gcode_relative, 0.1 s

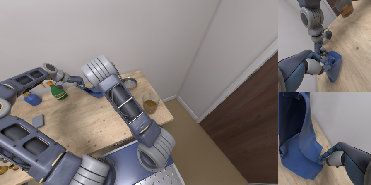R 810 39 62, 2 0 -100, 97 25 2, 0, tips 12 34 106, 14 45 106, 5 38 53, -8 36 47. L 759 168 156, 0 0 -100, -27 96 0, 0, tips 13 -37 104, 14 -48 106, 5 -38 53, -8 -36 47. Camera 135 -29 681, 61 -25 -75, -38 -92 0

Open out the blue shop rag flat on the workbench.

T1 G91 G1 X-1.9 Y-1.6 Z6.9 A0.0 B0.0 C0.0 S0.6
T2 G91 G1 X-1.5 Y1.6 Z3.7
